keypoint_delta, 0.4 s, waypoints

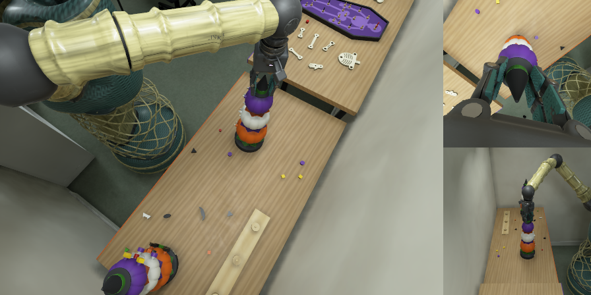R 121 553 434, 0 100 0, -100 0 5, 43. Base. Camera 947, -1 92 38, 100 1 0

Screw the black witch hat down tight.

R500500500477500509522500492 B500500500
